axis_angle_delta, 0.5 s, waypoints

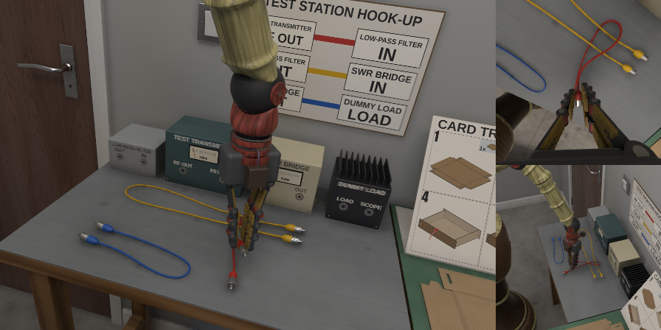R 535 -220 66, -2 -2 -100, 63 -77 0, 13. Camera 21 -378 495, 85 27 -46, 35 -93 11

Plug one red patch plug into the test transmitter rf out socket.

position: 3.8 6.8 0.0; rotation: 0.01 -0.01 1.00 44.8; gripper: 0.0
